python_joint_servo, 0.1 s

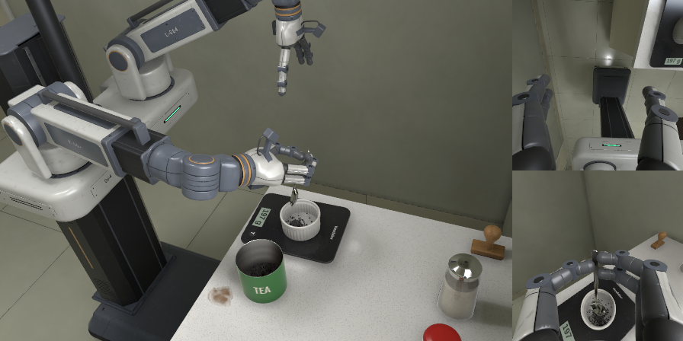R joints 11 92 67 67 -73 13, 642 -66 219, 46 81 -37, 85 -52 -6, 2, tips 0 -12 131, 12 7 130, -12 6 130. L joints 4 114 73 0 -113 86, 503 203 244, 0 0 -100, 0 -100 0, 126, tips 0 75 145, 12 -74 147, -12 -74 147. Torso joints 692. Camera 945 -734 827, -41 64 -65, 89 44 -13
right.servo_j([0.192, 1.608, 0.067, 1.165, -1.280, 0.225])
right.gripper.move(0.002)
right.move_thumb(0.000, -0.012, 0.131)
right.move_index(0.012, 0.007, 0.130)
right.move_middle(-0.012, 0.006, 0.130)
left.servo_j([0.072, 1.983, 0.073, -0.001, -1.977, 1.498])
left.gripper.move(0.126)
left.move_thumb(0.000, 0.075, 0.145)
left.move_index(0.012, -0.074, 0.147)
left.move_middle(-0.012, -0.074, 0.147)
torso.move(0.692)

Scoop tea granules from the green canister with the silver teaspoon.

right.servo_j([0.295, 1.601, 0.060, 1.249, -1.315, 0.154])
right.gripper.move(0.000)
right.move_thumb(0.000, -0.007, 0.128)
right.move_index(0.012, 0.005, 0.130)
right.move_middle(-0.012, 0.005, 0.129)
